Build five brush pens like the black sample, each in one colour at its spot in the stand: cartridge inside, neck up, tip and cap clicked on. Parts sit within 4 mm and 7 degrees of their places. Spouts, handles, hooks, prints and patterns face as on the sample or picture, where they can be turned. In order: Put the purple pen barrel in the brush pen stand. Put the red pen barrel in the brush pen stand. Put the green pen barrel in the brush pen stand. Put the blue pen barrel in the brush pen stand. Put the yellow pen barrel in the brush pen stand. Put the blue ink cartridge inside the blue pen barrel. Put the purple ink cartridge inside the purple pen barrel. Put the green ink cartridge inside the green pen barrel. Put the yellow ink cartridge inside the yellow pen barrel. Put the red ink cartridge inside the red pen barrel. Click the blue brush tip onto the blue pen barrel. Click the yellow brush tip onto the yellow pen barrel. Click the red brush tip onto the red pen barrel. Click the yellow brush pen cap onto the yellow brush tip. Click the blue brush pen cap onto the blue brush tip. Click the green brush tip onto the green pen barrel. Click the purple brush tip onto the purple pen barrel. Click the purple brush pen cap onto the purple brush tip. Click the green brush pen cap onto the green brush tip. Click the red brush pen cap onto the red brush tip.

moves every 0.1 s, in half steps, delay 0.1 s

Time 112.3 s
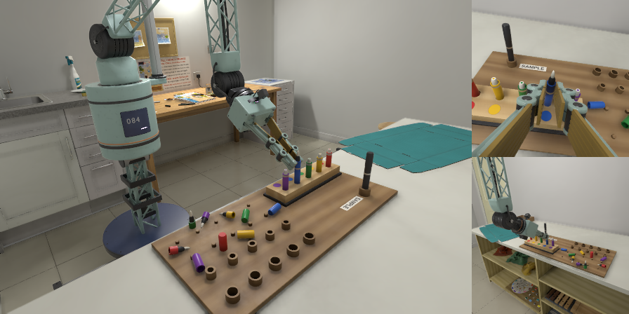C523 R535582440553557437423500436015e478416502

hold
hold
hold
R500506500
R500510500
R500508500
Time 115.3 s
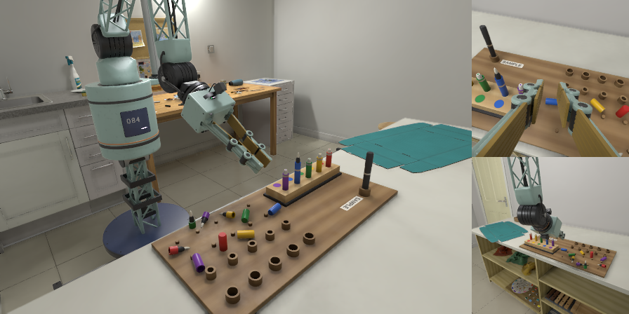C523 R508574420565560452437506423027e445406478

R415558442510478497500
R427556448508484496500
R444550461
R467538480502496501500
R484522490
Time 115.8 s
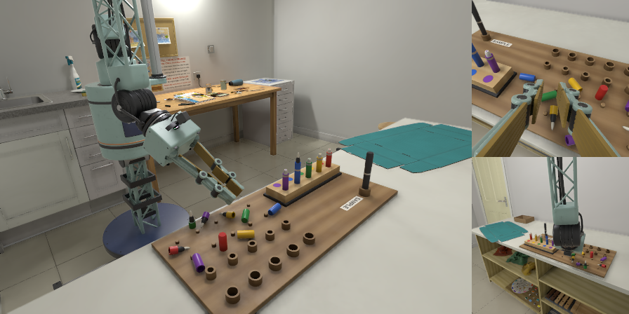C523 R490588407572560464448512415027e422419456

R496510499
hold
R501498498500502500500
hold
R500502500
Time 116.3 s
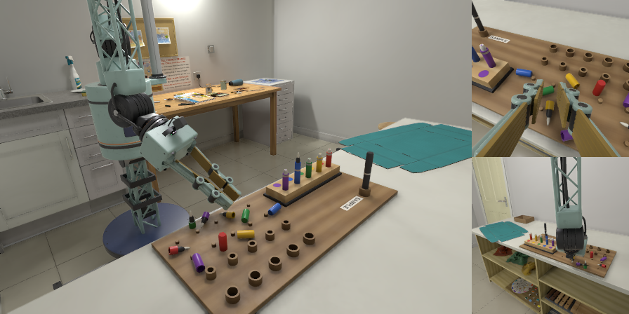C523 R489590406571560465448512415027e421422454

R498510499
R498520499500498500500
R498532499
R498538499
R498532499
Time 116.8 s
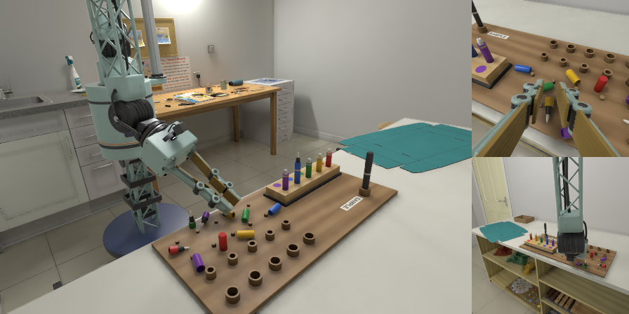C523 R488594406572561466449512415027e421425452

R498520499
hold
hold
hold
hold
hold
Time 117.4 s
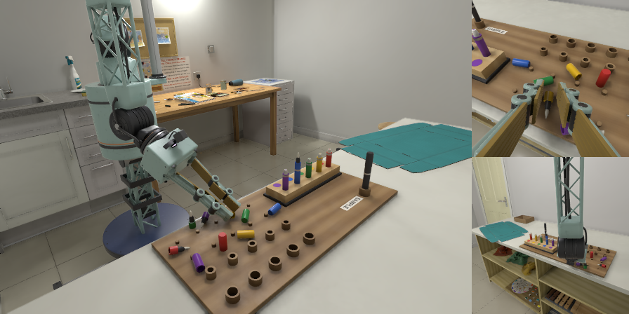C523 R488598406572560465449512415027e421430450

R500500500500500500473
hold
hold
hold
hold
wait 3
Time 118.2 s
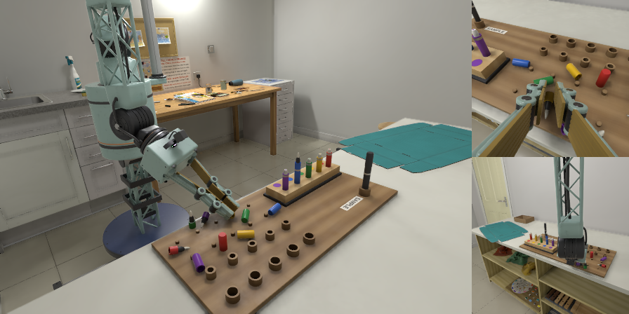C523 R488598406572560465449512415016e421430450

hold
hold
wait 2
R502488501
R504474501497498501500
R512452509494490506500
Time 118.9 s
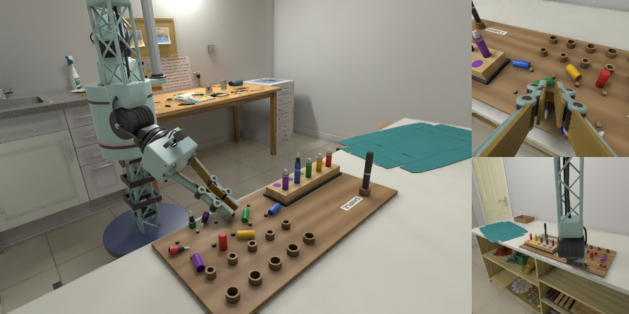C523 R488597406572560465449512415015e421429450

R520438516491480514500
R527440520489472519500
R529452521487468523500
R530464522487468523500
R528468523487470523500
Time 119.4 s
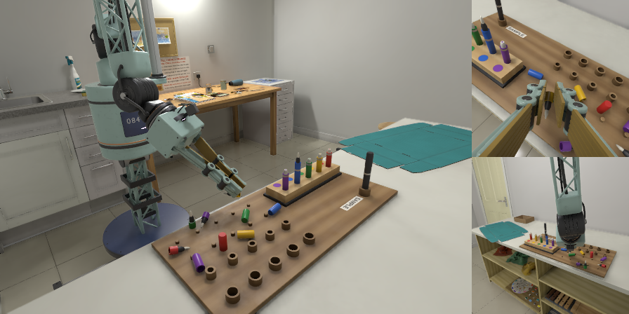C523 R493584410570566472464499407015e423414459

R528468523486470522500
R530474522484470522500
R530476524483470524500
R532476524483472524500
R532478522483472524500
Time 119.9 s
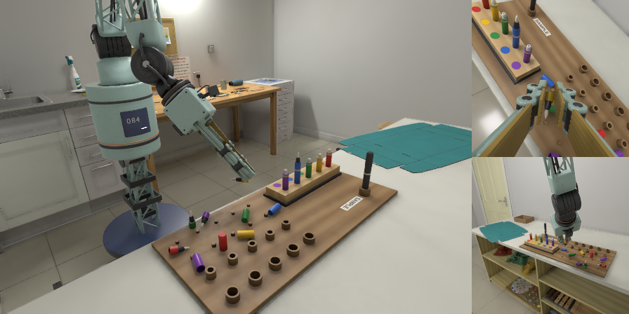C523 R501577416562576480492481402015e428403470

R530480522483472524500
R530482524481472523500
R529482525482474521500
R532482524482474521500
R532484522481474523500
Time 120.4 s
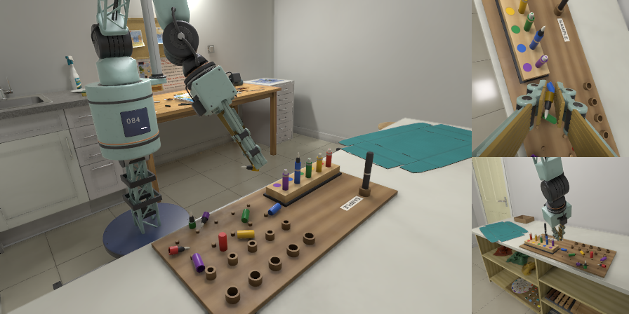C523 R509571422550585481524466409015e436395481

R532486524479472522500
R532486524479472522500
R532486524477474522500
R532488524477474522500
R534490525477474522500
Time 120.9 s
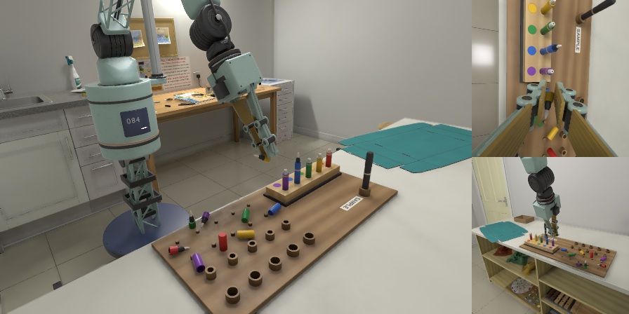C523 R517568429538589476552458426015e445391493

R534488525477474522500
R534490523478474520500
R531492526478474520500
R535488521476474519500
R530496528475474521500
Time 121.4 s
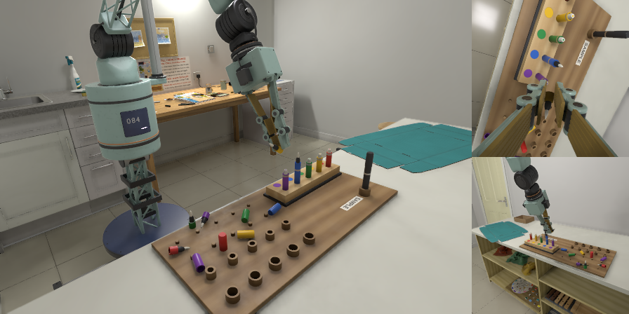C523 R524566436528590467575458450015e454389504

R531492526475474521500
R543488516473474516500
R525504530478476520500
R535496526474474518500
R535500527474474518500
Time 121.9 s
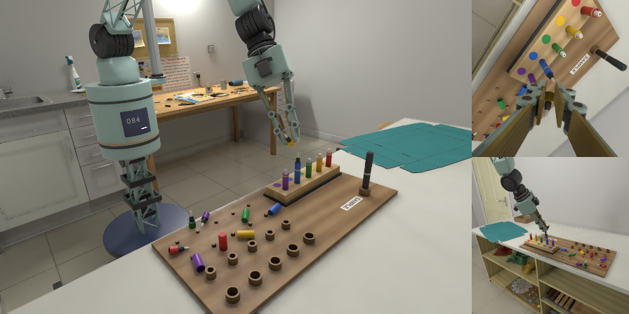C523 R534564441524585454590463478015e464390514

R535500527474474518500
R535502526475474516500
R535502526473474516500
R535504526474472514500
R535508526474472514500
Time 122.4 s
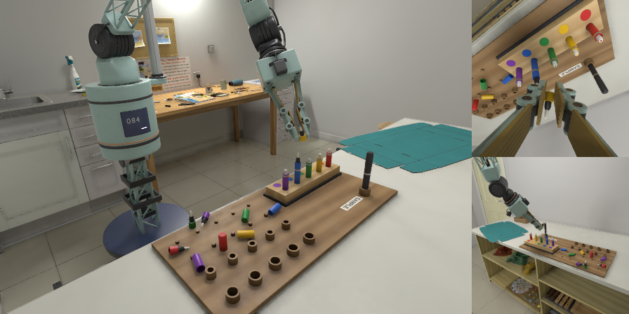C523 R543564448524577441597476508015e474394524

R534512525474474514500
R537514528474474514500
R540524529474472514500
R540538530474472514500
R534550523481480510500
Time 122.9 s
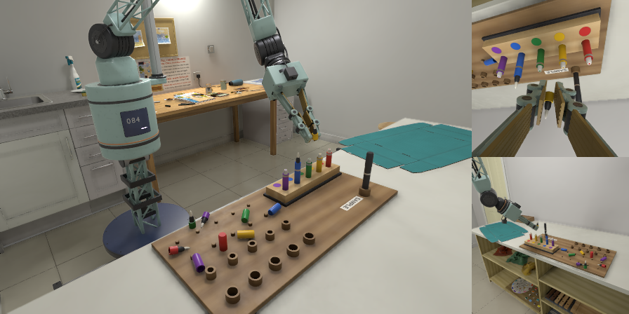C523 R553568455530567432594494535015e484402531

R524554517490488505500
R511542510499494504500
R503522503
R497506501
R498502499
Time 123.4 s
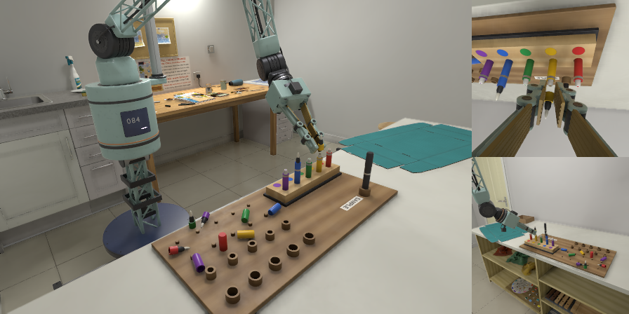C523 R557578458532563430591501542015e493413533

hold
hold
hold
R501506498497500503500
R503514499495500509500
R503520499
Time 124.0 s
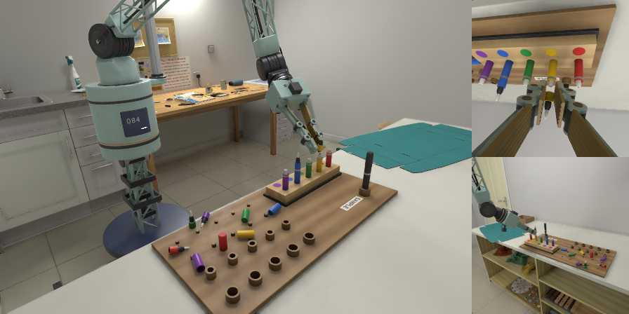C523 R557578458532564430591501542015e493413533

R500518500
R500516500
R500516500
R500514500
R500512500
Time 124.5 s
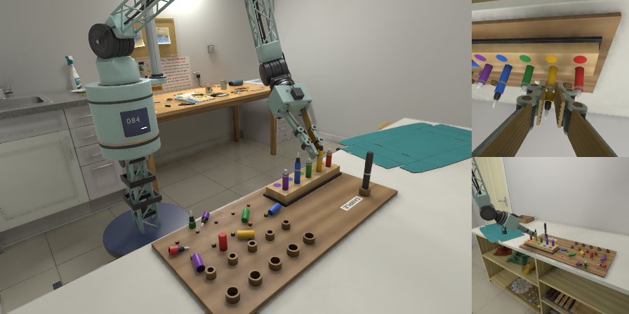C523 R557582458530563428591505542015e496418533

R500514500501500503500
R500516500503500503500
R498518499
R498520499
hold
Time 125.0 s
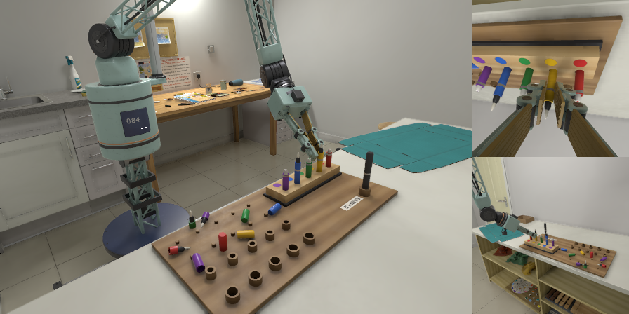C523 R557584458529563428591506542015e497419533

R499520497506500502500
hold
hold
R501506498504498501500
R500492500502500501500
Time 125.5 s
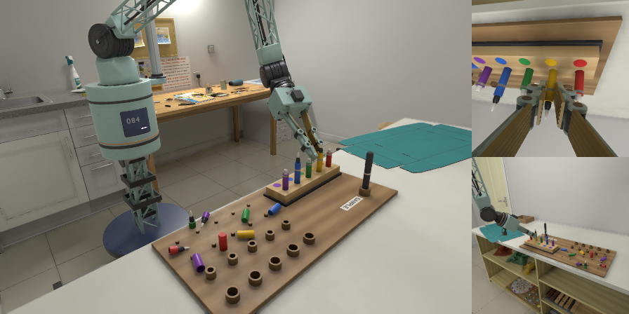C523 R557584458529563428591505542015e497419533

R501490498
hold
hold
R500498500498500499500
hold
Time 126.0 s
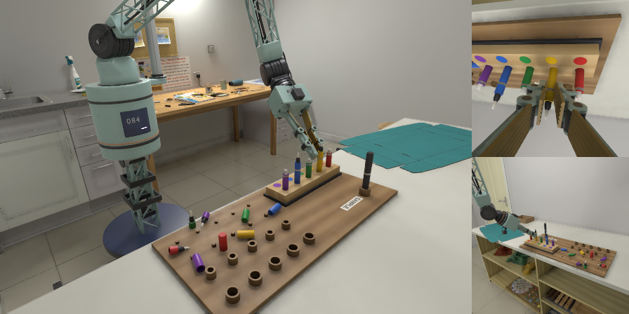C523 R557583458529564429591505542015e496417533

hold
R500506500
R500510500
hold
hold
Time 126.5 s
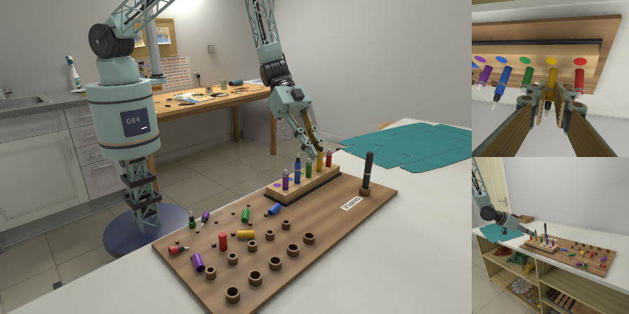C523 R557584458529564429591505542015e496418533

hold
hold
R500502500500500500511
hold
hold
R500500500
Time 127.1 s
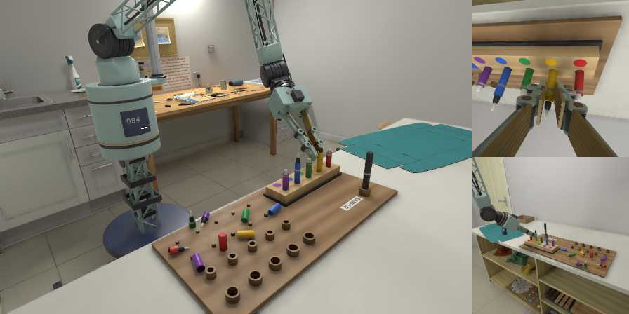C523 R557584458529564428591505542016e497419533

hold
hold
hold
hold
hold
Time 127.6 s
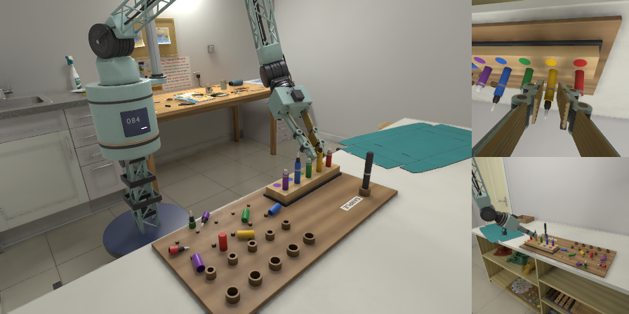C523 R557584458529563428591505542027e497419533

R500488500
R500472500
R500440500
R497414497
R486398486500506500500
R470402472500516500500
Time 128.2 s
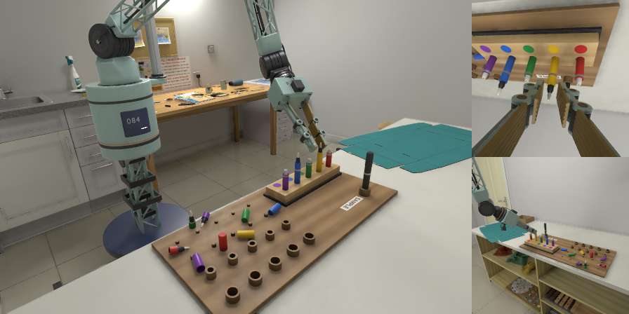C523 R557573458530563428591505542027e492410535

R450426456500526500500
R434450442498536499500
R424474434497540501500
R421490431497542501500
R419500430496542501500
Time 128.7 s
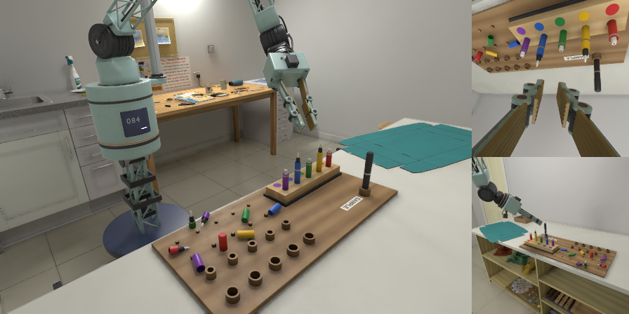C523 R546556448516563424597504524027e482398533

R419510430496542501500
R421518431496542501500
R421520431497542501500
R420524433497542501500
R420528433497542501500
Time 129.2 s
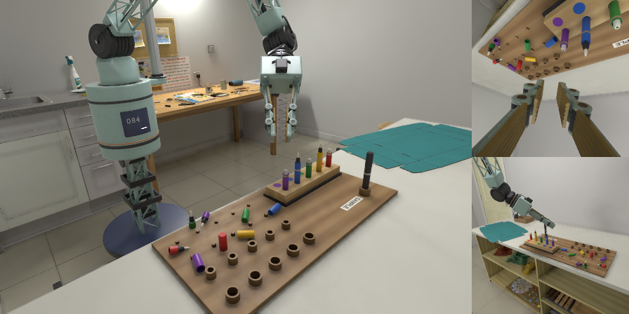C523 R523558429487562423599503486027e482404523

R422530433496540501500
R424530434496540501500
R424532434496540501500
R423534436497540501500
R423536436496538501500
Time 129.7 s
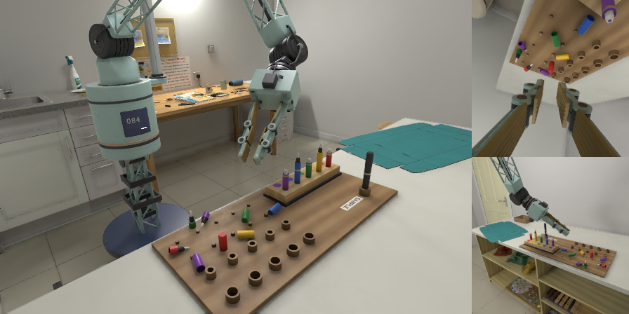C523 R504565412461562432588503452027e481416507

R425536437496538501500
R425540437496538499500
R427540437498538499500
R427542437496538499500
R427544437496536501500
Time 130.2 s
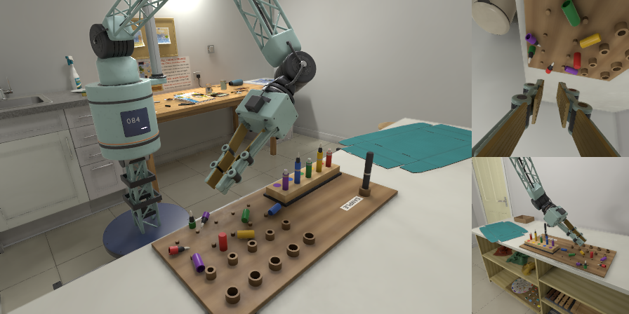C523 R486573397441561447568502427027e477433489

R425546437496532501500
R427548437497526501500
R437546445498516499500
R451540459497506501500
R472526477496500501500
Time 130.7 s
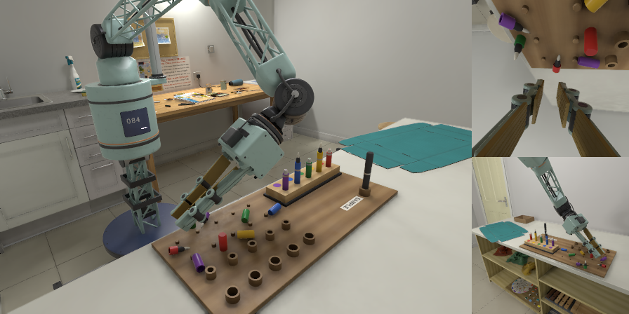C523 R466586380428561467542501409027e469453471

R491516490
R499506497
hold
hold
R502498501
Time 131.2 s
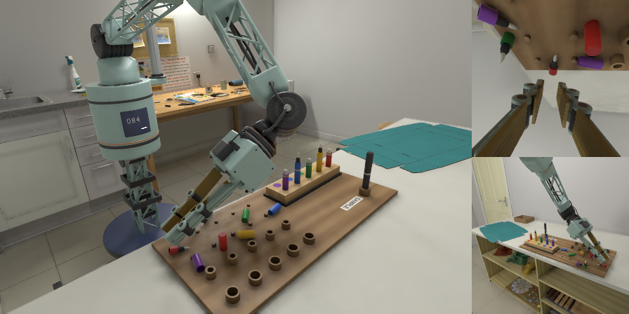C523 R462591377427560467542500409027e468457468

hold
hold
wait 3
R501510498
R501522498500498500500
R501536498
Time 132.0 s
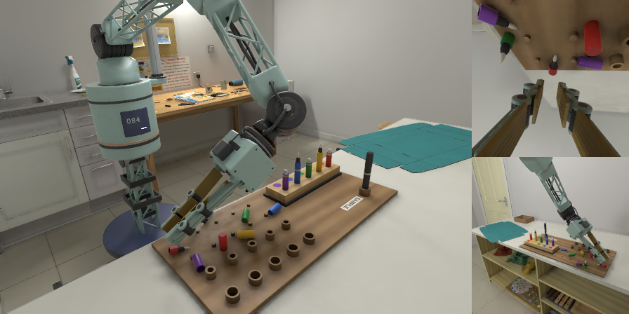C523 R462591377428560466542500409027e468457469

R500540500
R501532498
R500518500
R500506500
hold
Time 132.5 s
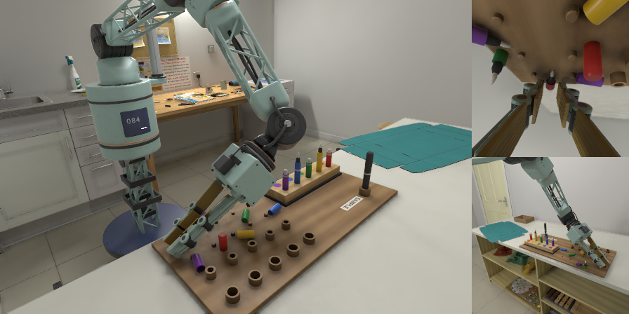C523 R462598376428560466543500410027e469464467

hold
hold
R500500500501500498473
hold
R500500500
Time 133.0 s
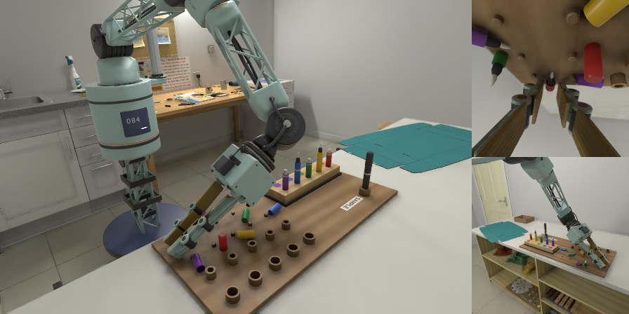C523 R463599376428560466543500410027e469463467

hold
hold
hold
hold
hold
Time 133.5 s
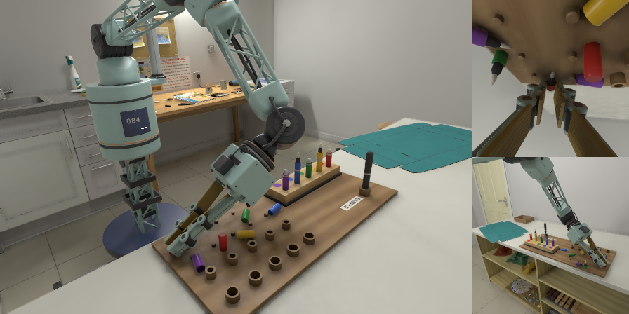C523 R463599376428561466543500410015e469463467

R500490500
R503474503
R513442511496506494500
R525418520491512488500
R536414530485518482500
R542430537482524479500
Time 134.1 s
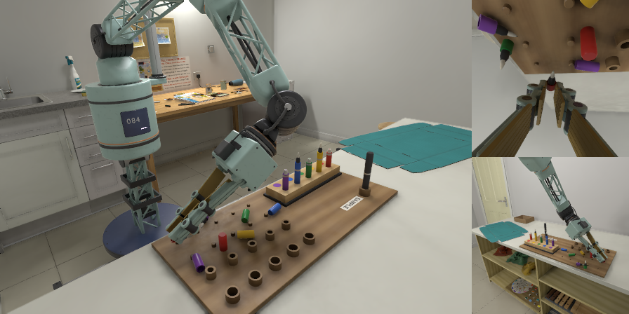C523 R464591377429561465541496409015e468453470

R548446539480526478500
R548454539480526478500
R550460539481526476500
R551464542479526475500
R550468544479526475500
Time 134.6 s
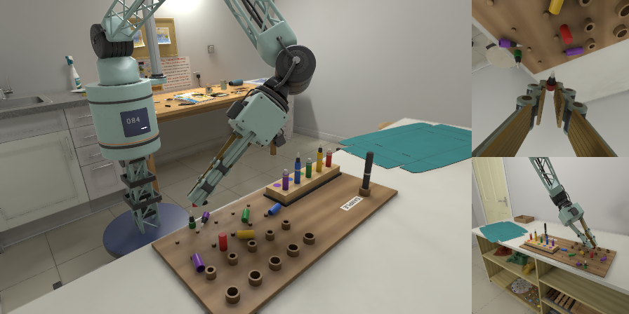C523 R477574388436569467518472406015e469437479

R552470544481524476500
R554472545481524476500
R555474543481524476500
R554478545479524475500
R556480546479524475500
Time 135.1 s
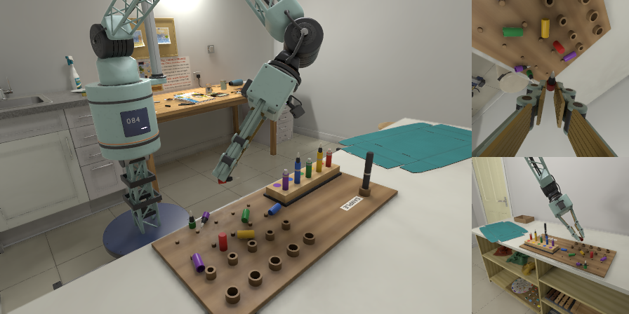C523 R490567399444576466490453413015e472425488

R556482546480524474500
R556482546482524474500
R556484546482524474500
R555486548481524476500
R557488548481524476500
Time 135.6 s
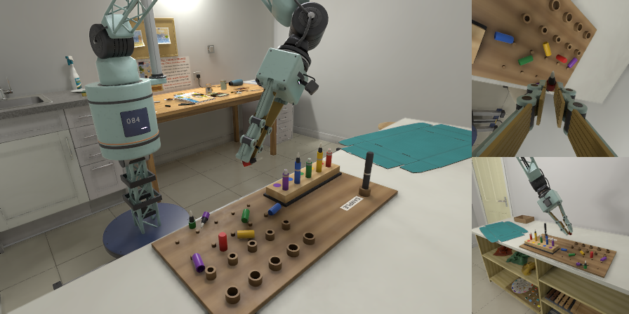C523 R504562411454580461461443428015e475416499

R557490548479524475500
R558490546479524475500
R556490546479524475500
R556494546479524475500
R557496548479522475500
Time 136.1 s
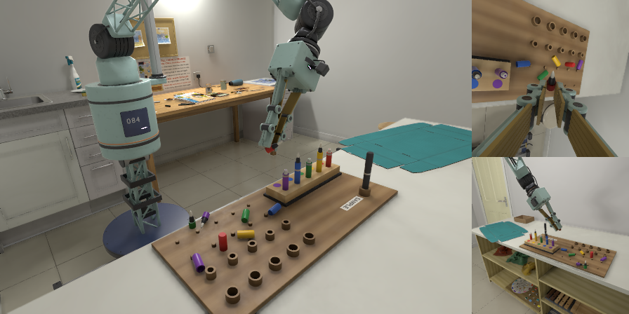C523 R519559423462581455435442451015e479411510

R557496548479522475500
R559496549481522476500
R558498546479524475500
R558500546479524475500
R557502548479522475500
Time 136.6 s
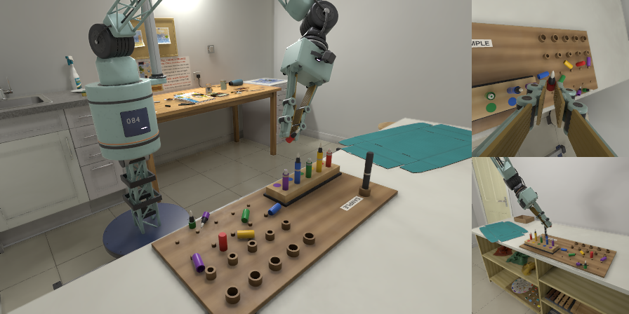C523 R534558435469579447416451477015e485410521

R557504548479522475500
R557506548479522475500
R556508546478524477500
R556508546478524477500
R558512546477522475500
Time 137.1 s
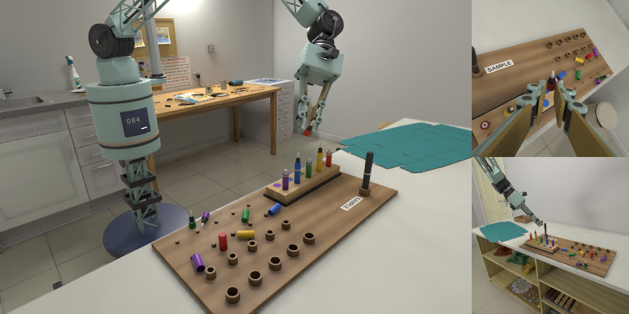C523 R548559448473574439405469504015e494414532

R557516548477522475500
R557520548477522477500
R564534553478522477500
R566550554482518481500
R552558544488510487500
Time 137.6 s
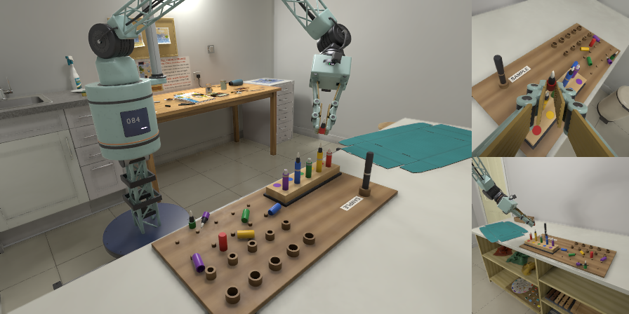C523 R561563459474568431404490527015e504425544

R533556527494504494500
R515538512
R505522504501498498500
hold
hold
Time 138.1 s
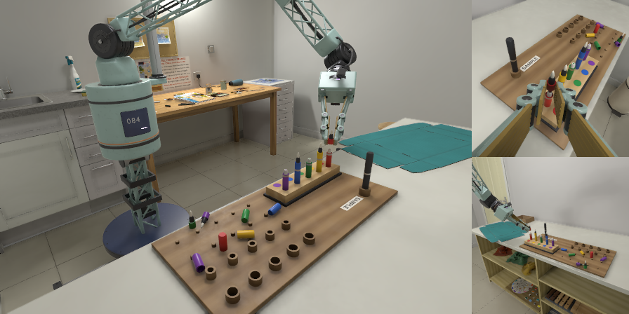C523 R571575467473564428406500534015e512439549

hold
hold
hold
R501508498
R501516496
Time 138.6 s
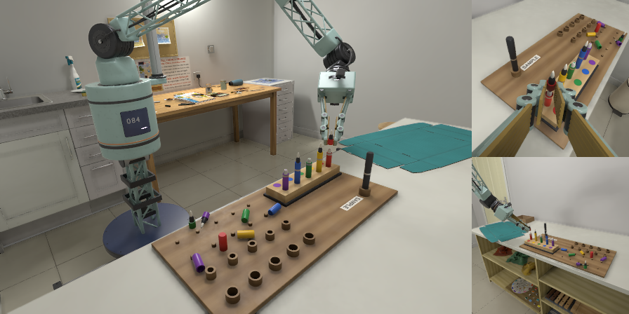C523 R571575467474565428406500534015e511439549

R501522498
R500520500
R500516500
R500516500
R500514500
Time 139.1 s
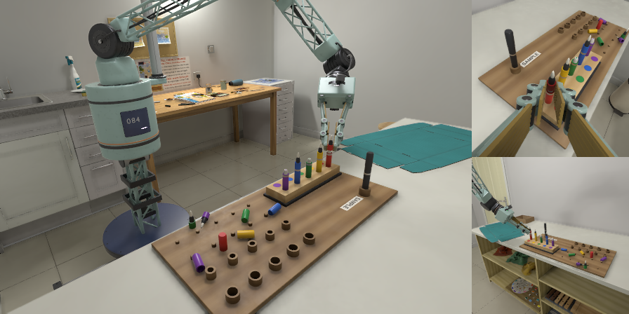C523 R571580466474564428406500534015e513442549

R500512500
R500514500
R499516497503500499500
R498518499
R498520499
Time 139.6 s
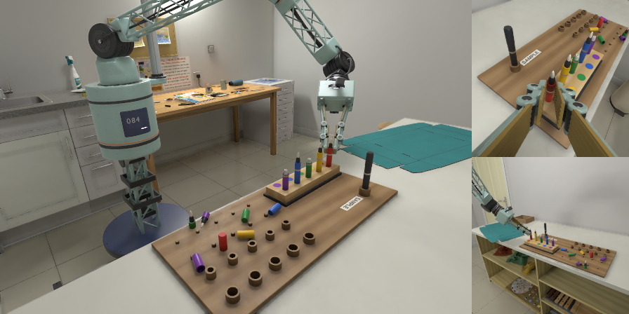C523 R571582466474564428406500534015e513444548

hold
hold
hold
R498504499
R499492502504500499500
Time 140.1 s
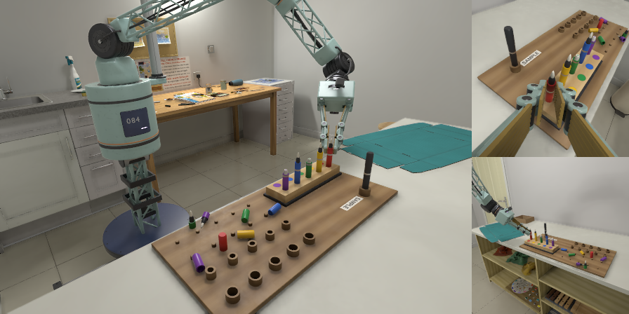C523 R572583466474563427406500534015e514445549

R499490502
hold
R500498500
hold
R499500502500500500500
R499504502
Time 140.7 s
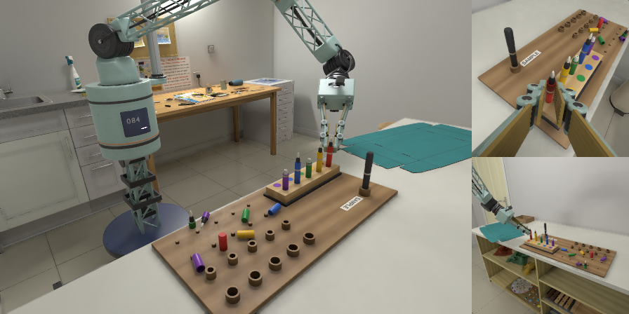C523 R571581466474564428406500534015e513443548

R499508502
hold
hold
hold
hold
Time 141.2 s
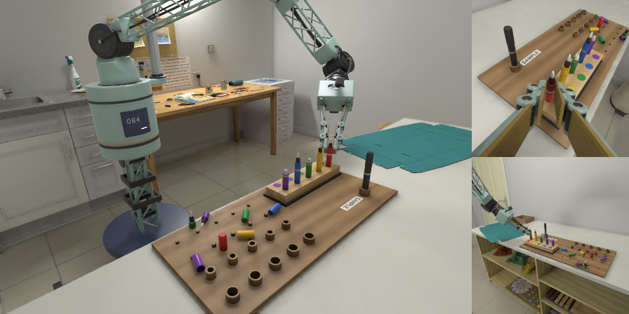C523 R571582466474564428406500534015e513444548

R500500500500500500513
hold
hold
hold
hold
hold
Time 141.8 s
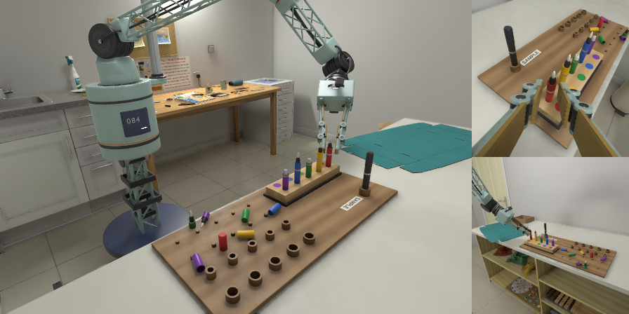C523 R571582466474564428406500534029e513444548

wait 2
R500490500
R500476500
R498444499502502501500
R496420494502504501500
R480408478503514497500
